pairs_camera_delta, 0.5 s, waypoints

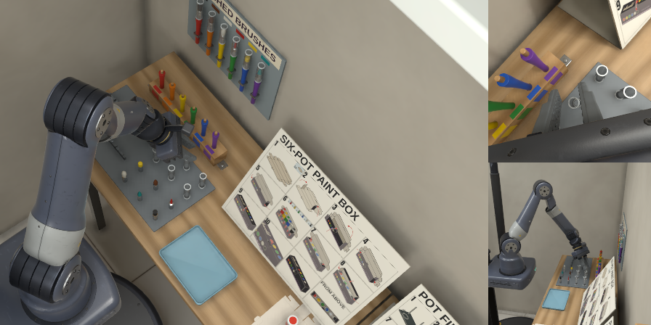R -135 -28 1579, 48 34 81, 11 89 -44, 26. Base. Camera 1509, 11 -44 -89

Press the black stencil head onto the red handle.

position x=-50 y=+78 z=-39 rotation rx=-5.7 ry=-32.9 rz=-0.8 | base forward=+0 left=+0 turn_left=+0.0
